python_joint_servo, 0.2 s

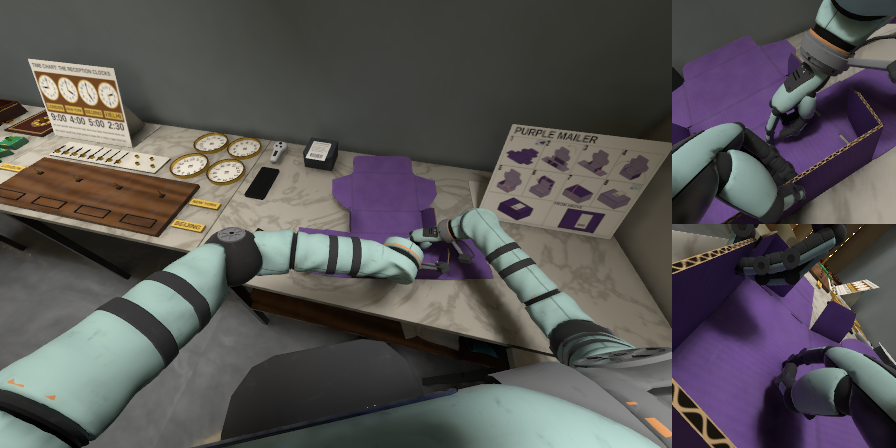R joints 8 43 -7 92 100 -79 -38, 413 -321 5, 4 5 -100, 47 88 7, 0, tips 27 65 79, 24 92 102, 5 34 54. L joints 75 -7 -86 77 57 -75 130, 328 -256 67, -22 -34 -91, -97 18 17, 0, tips 13 -30 103, 17 -39 103, 5 -41 103. Torso joints 295. Base. Head -10 49. Camera 101 -14 616, 59 -11 -80, -17 -99 1
right.servo_j([0.143, 0.759, -0.118, 1.600, 1.750, -1.375, -0.669])
right.gripper.move(0.000)
right.move_thumb(0.027, 0.065, 0.079)
right.move_index(0.024, 0.092, 0.102)
right.move_middle(0.005, 0.034, 0.054)
left.servo_j([1.306, -0.118, -1.499, 1.337, 0.999, -1.314, 2.260])
left.gripper.move(0.000)
left.move_thumb(0.013, -0.030, 0.103)
left.move_index(0.017, -0.039, 0.103)
left.move_middle(0.005, -0.041, 0.103)
torso.move(0.295)
base.move(0.000, 0.000, 0.000)
head.move(-0.171, 0.858)

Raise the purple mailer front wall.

right.servo_j([0.157, 0.754, -0.151, 1.587, 1.683, -1.376, -0.640])
right.move_thumb(0.028, 0.066, 0.080)
right.move_index(0.021, 0.073, 0.106)
left.servo_j([1.309, -0.119, -1.496, 1.329, 1.006, -1.309, 2.250])
left.move_thumb(0.018, -0.064, 0.083)
left.move_index(0.015, -0.019, 0.091)
left.move_middle(0.004, -0.035, 0.100)
